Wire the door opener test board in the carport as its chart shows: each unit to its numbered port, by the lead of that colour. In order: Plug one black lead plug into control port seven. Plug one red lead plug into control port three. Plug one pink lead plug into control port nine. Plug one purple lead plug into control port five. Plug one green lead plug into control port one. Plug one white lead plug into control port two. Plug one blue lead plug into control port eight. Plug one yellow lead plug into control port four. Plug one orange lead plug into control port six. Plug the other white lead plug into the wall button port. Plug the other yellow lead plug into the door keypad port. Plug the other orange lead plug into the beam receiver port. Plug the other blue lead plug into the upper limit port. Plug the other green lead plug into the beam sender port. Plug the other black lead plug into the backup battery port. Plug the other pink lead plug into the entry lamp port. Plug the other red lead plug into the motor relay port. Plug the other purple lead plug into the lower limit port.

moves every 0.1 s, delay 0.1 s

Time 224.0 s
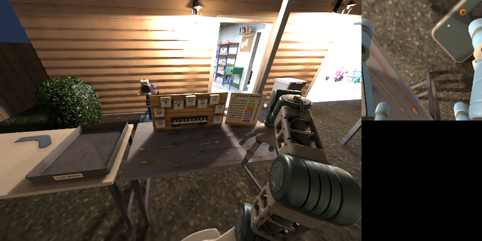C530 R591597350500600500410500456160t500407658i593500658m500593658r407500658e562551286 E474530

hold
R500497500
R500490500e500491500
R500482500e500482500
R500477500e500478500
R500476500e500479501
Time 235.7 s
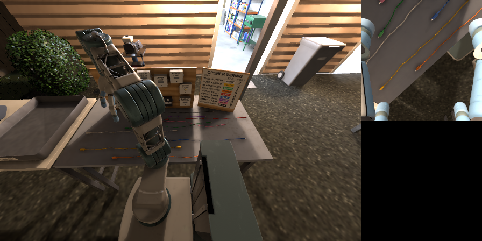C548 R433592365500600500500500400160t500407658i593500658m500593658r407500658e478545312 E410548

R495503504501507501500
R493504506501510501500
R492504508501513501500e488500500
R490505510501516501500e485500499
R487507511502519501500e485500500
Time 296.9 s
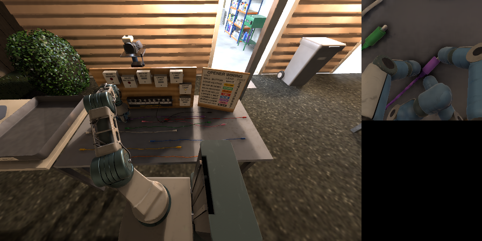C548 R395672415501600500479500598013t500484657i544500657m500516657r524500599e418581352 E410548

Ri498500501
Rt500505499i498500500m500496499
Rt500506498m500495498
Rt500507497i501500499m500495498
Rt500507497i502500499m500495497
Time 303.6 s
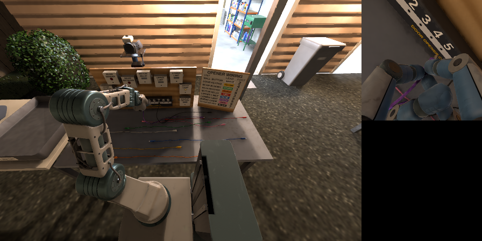C548 R437639419493575566600501509001t500493656i518500658m500512656r524500599e437552315 E410548

R502519518
R500515514
R499511511500500500500
R499506506
R499502502
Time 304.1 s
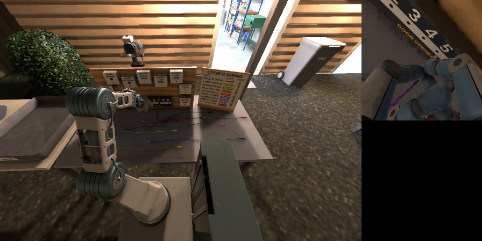C548 R439647427498573568600500503001t500493656i518500657m500512656r524500599e437557325 E410548

hold
hold
R501503504501499500500
R502506507501498500500
R503507509501497500500
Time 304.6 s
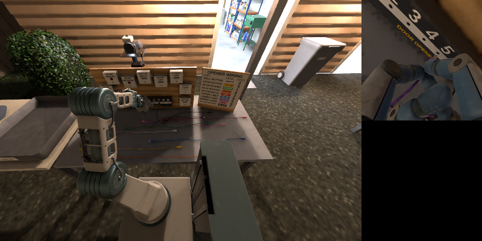C548 R439648428498573569600500503001t500493656i518500657m500512656r524500599e437557326 E410548

R503507508
R503507505501499500500
R503506504
R503504504
R502504503
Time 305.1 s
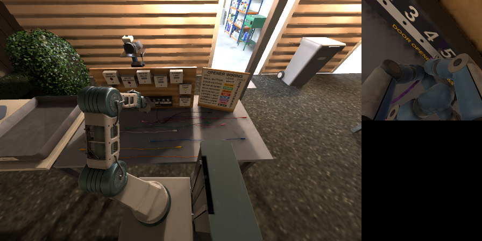C548 R440652432496572570600500506001t500493656i518500657m500512656r524500599e439560331 E410548

R501504503
R501502504i504500500
R500500504
hold
R500500501
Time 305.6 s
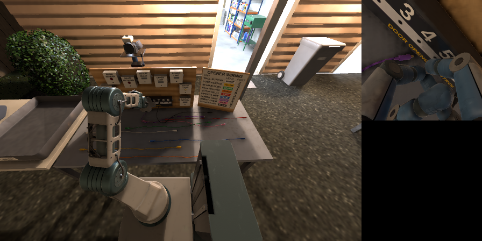C548 R441654434496572570600500506000t500494655i521500657m500510655r524500599e440561333 E410548

R500500501
hold
hold
hold
hold
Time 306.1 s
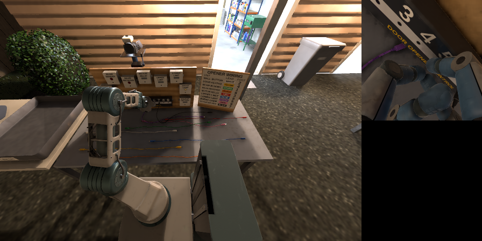C548 R441654434496572570600500506000t500494655i522500658m500510655r524500599e440561333 E410548

R500496496
R501490490
R501481481499500500500
R500475474496500500500
R496475469488500499500
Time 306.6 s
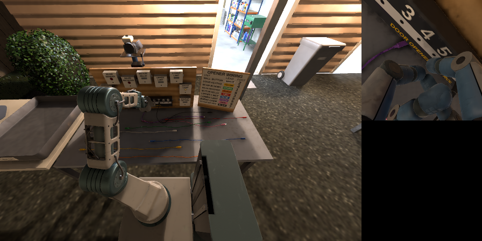C548 R441649430496572569600500506000t500494655i522500658m500510655r524500599e439558328 E410548

R492479468479501499500
R489487471474501498500
R489496474473501498500
R489507476474501499500
R490517479476501499500
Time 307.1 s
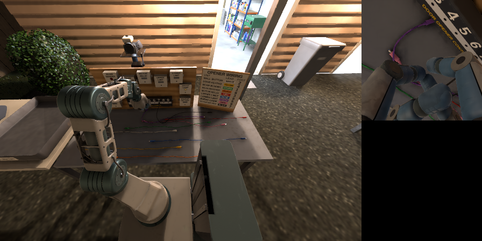C548 R437641413498592540600500505000t500494655i522500658m500510655r524500599e436552321 E410548

R492522483479501499500
R493524486483501499500
R494524487486500499500
R494524488487500500500
R495524489487501500500
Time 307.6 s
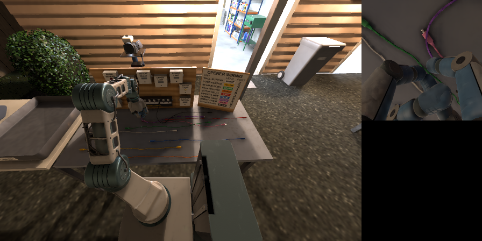C548 R433652403500600506600499504000t500494655i522500658m500510655r524500599e435558333 E410548

R496523489488501500500
R496518491491500500500
R497511494494500500500
R499505497497500500500
R500502499
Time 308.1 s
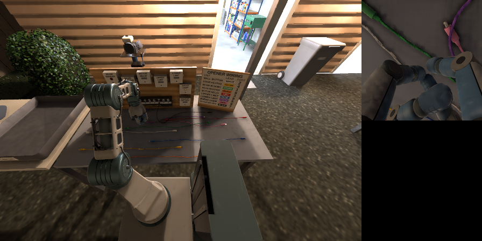C548 R431663398501599487600500503000t500494655i522500658m500510655r524500599e435564342 E410548

hold
hold
Rt500490502i506500499m500506502
Ri514500504
Ri515500504m500505502
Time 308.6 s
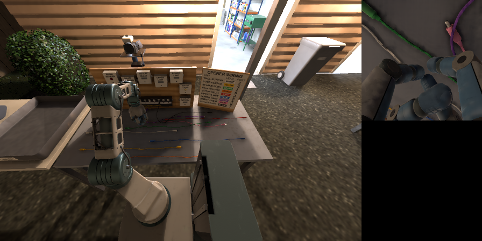C548 R430663397500599486600500503004t500489656i525500657m500512656r524500599e435565343 E410548

Ri515500504
Ri516500503
Ri516500502
Ri516500501
Ri516500500
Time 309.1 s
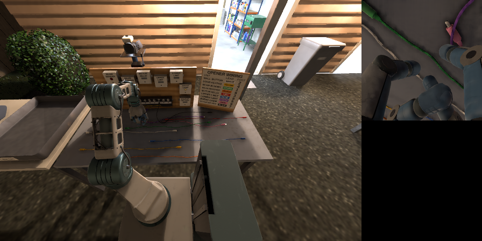C548 R430663397500599486600500503012t500484657i549500663m500516657r524500599e435565343 E410548

Ri516500499
Ri516500499
Ri516500498
Ri516500497
Ri508500497
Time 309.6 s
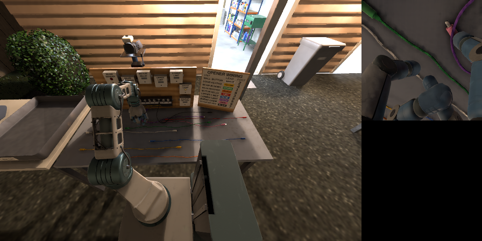C548 R430663397500599486600500503012t500484657i573500662m500516657r524500599e435565343 E410548

Ri516500495
Ri516500495
Ri515500495
Ri511500496
Ri509500497
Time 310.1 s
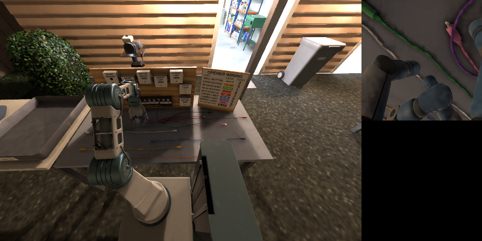C548 R430663397500599486600500503012t500484657i594500655m500516657r524500599e435565343 E410548

Ri507500497
Ri506500497
Ri506500497
hold
Ri503500499
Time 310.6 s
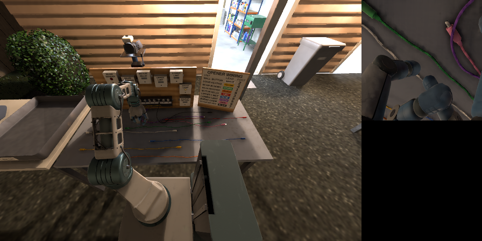C548 R430663397500599486600500503012t500484657i604500651m500516657r524500599e435565343 E410548

Ri503500499
Ri503500499
R500501500
R500506502
R500511503
R499515504
R498516503
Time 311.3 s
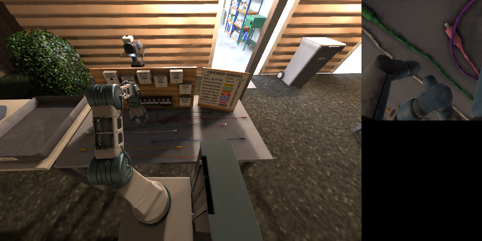C548 R431666398500599486600500503012t500484657i609500649m500516657r524500599e435566344 E410548

R495512500
R490507497
R485502495
R482500494
R482500493
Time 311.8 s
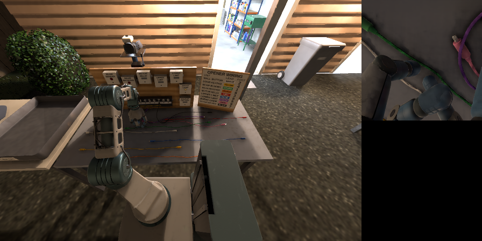C548 R426671398500599486600500503012t500484657i609500649m500516657r524500599e433568346 E410548

R482500491
R482500490
R483500488
R484500488
R485499488
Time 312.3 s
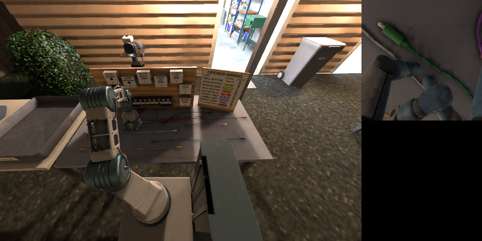C548 R417671393501599486600500503012t500484657i609500649m500516657r524500599e428568342 E410548

R486500489
R489500491
R494500495
hold
hold
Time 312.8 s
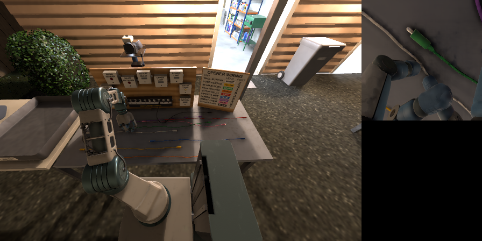C548 R410671388501599486600500503012t500484657i609500649m500516657r524500599e424566339 E410548

hold
hold
hold
R501494502
R503488503
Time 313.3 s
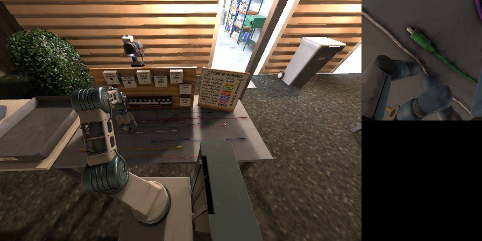C548 R410671388500599486600500503012t500484657i609500649m500516657r524500599e424566339 E410548

R510484505
R518485506e508497498
R527490508
R532497507
R534502507
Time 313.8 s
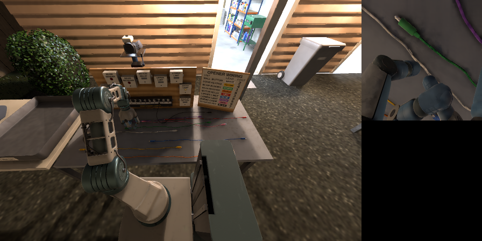C548 R418665391500599487600500503012t500484657i609500649m500516657r524500599e428564338 E410548

R531504506
R521508503
R511512500
R504512496
R502509492
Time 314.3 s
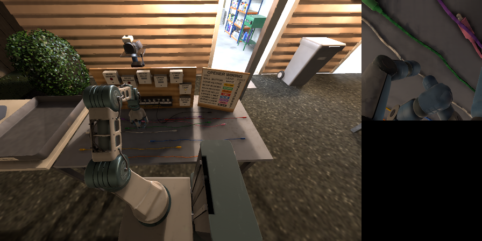C548 R431668393500599486600500503012t500484657i609500649m500516657r524500599e434565341 E410548

R501505487
R501501483
R500500481
R500500480
R500500480
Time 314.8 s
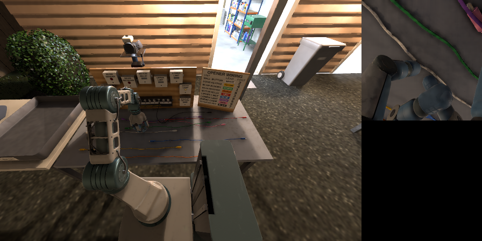C548 R432671386500599487600500503012t500484657i610500649m500516657r524500599e434563337 E410548

R501498482
R501491488
R500484494
R500483499
R500485501
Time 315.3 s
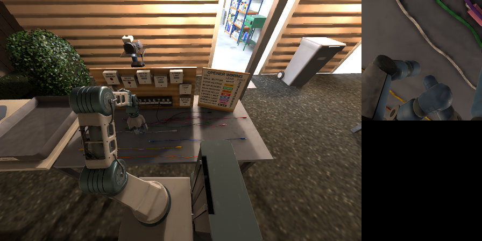C548 R432667378500599487600500503012t500484657i609500649m500516657r524500599e433558329 E410548

hold
R500498500
R500500500
hold
Ri493500504
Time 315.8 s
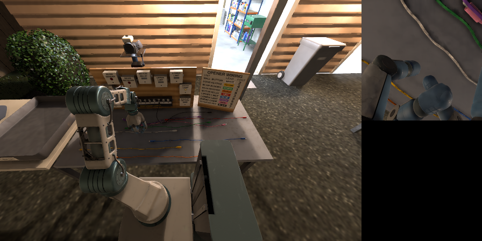C548 R432663378500599486600500503012t500484657i609500649m500516657r524500599e434557328 E410548

Ri492500504
Ri485500508
Ri485500507
Ri485500506
Ri484500506
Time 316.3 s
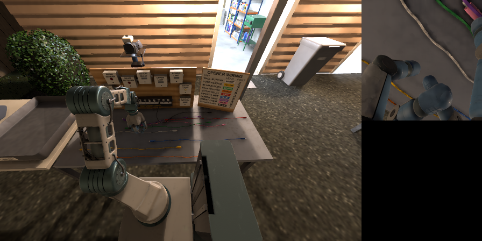C548 R432663378500599486600500503012t500484657i593500657m500516657r524500599e434557328 E410548

Ri484500505
Ri484500504
Ri486500503
Ri489500502
Ri491500501
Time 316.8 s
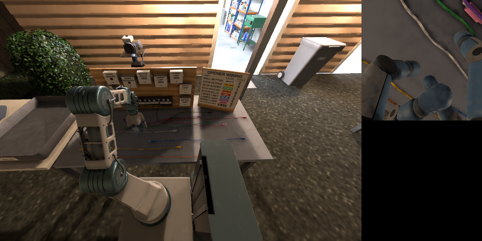C548 R432663378500599486600500503012t500484657i571500664m500516657r524500599e434557328 E410548

Ri494500500
Ri495500500
Ri506500497
Ri496500499
Ri494500499
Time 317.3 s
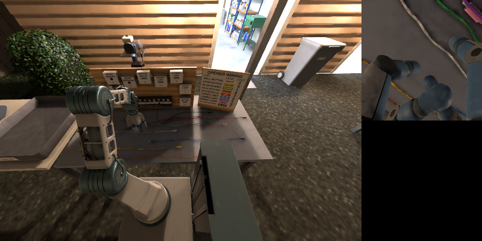C548 R432663378500599486600500503012t500484657i566500663m500516657r524500599e434557328 E410548

Ri490500500
Ri492500499
Ri493500499
Ri494500499
Ri494500499
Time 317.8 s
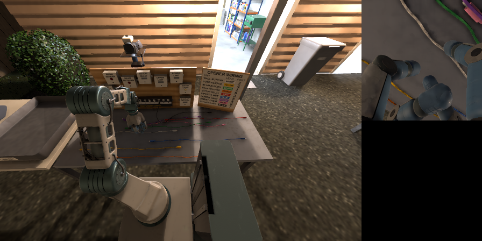C548 R432663378500599486600500503012t500484657i554500662m500516657r524500599e434557328 E410548

Ri494500498
Ri495500498
Ri495500498
Ri495500498
Ri495500498
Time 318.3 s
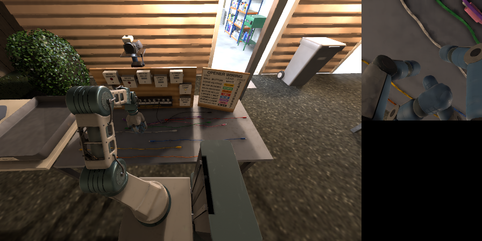C548 R432663378500599486600500503012t500484657i546500660m500516657r524500599e434557328 E410548

Ri496500498
hold
hold
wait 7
R500495501500498500500
R500490502500495500500
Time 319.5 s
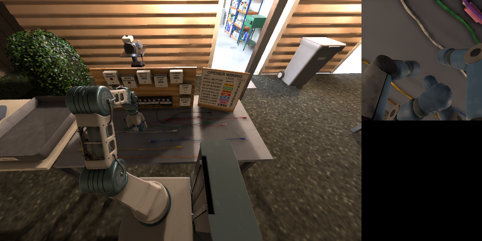C548 R432663378500599486600500504012t500484657i541500658m500516657r524500599e434557328 E410548

R500481503500491500500
R501473505501486500500
R506469510501481500500
R514470515501477500500
R522476521501474501500
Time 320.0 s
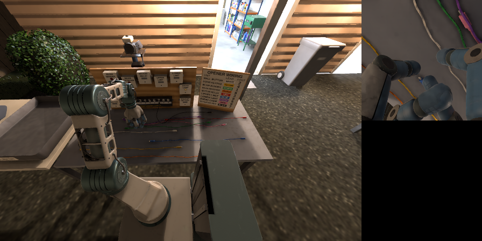C548 R434650382504599488596500529012t500484657i541500658m500516657r524500599e434554325 E410548

R527482525501474501500
R530486527501474501500
R532488527501473500500
R532491527501473501500
R532494527501474501500
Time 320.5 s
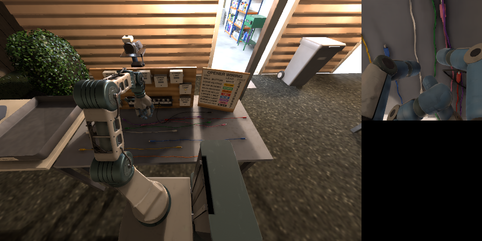C548 R450641396507600493570500571012t500484657i541500658m500516657r524500599e440554331 E410548

R532499527501474501500
R532503527501474501500
R532508527501474501500
R532511527501474501500
R531514526501474502500
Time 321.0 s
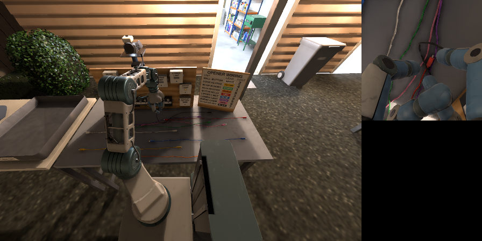C548 R467642410507600497528501596012t500484657i541500658m500516657r524500599e450557343 E410548

R529518524501476502500
R523525518501482501500
R515530512501488500500
R508530506501494500500
R505528503501498500500
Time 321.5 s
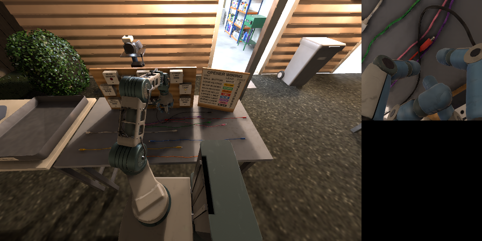C548 R479655420505600500494500600012t500484657i541500658m500516657r524500599e460564354 E410548

R502522501
R500515499500500500500
R500508499
hold
hold
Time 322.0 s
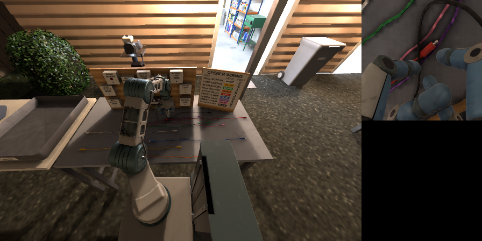C548 R480664421505600500493500600012t500484657i541500658m500516657r524500599e462568358 E410548

hold
Ri504500500
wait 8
Ri498500500
hold
hold
hold
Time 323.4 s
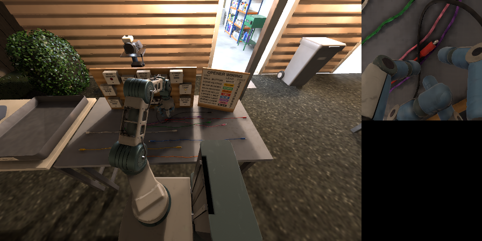C548 R480664421505600500493500600012t500484657i543500658m500516657r524500599e462568358 E410548

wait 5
R498501499500500503500
R495502498500500508500
R492504497499500513500
R490505495499500517500
R489506494499501519500
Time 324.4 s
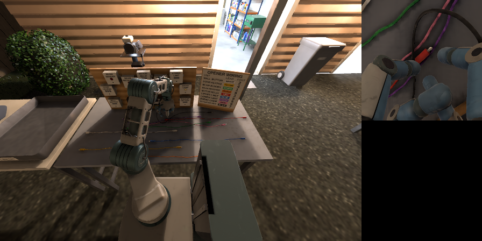C548 R477665420492600499493500600012t500484657i543500658m500516657r524500599e465568358 E410548

R489506494499501519500
R491509496499500515500
R495512497499500511500
R499512498
R505511499500500503500
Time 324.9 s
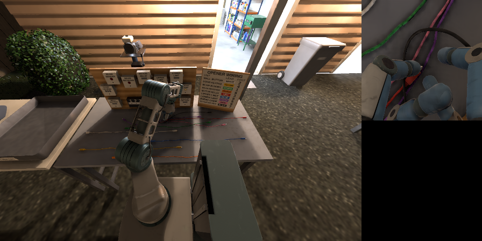C548 R472670418467594498494500600012t500484657i543500658m500516657r524500599e478572361 E410548

R513507500
R520503501
R523500502
R523500501
R522500501
